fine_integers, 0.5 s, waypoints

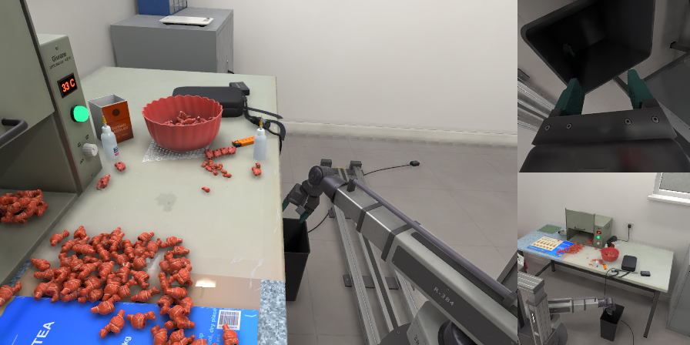R 418 -505 407, 41 -5 -91, 90 -13 41, 70. Camera 547 382 1148, 0 -84 -55, -100 -3 5
41827,-50461,40696,21157,18285,4021,6979

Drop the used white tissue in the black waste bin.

39494,-48022,41383,21401,20115,7509,9379
